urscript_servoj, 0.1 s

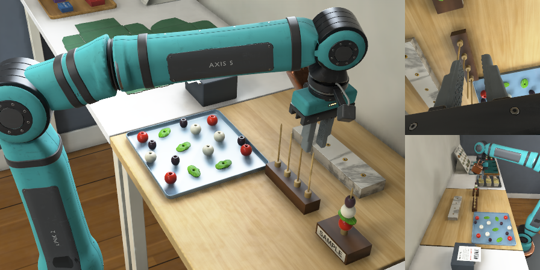R joints 24 -12 95 5 99 -113, 487 -170 211, 0 10 -100, -100 0 0, 24. Camera -93 -864 834, 37 74 -57, 90 -44 0
servoj([0.4222, -0.2010, 1.6645, 0.0904, 1.7192, -1.9793])
rq_move(200)

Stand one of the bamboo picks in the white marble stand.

servoj([0.2914, -0.1972, 1.7066, 0.0060, 1.6294, -1.8662])
rq_move(204)
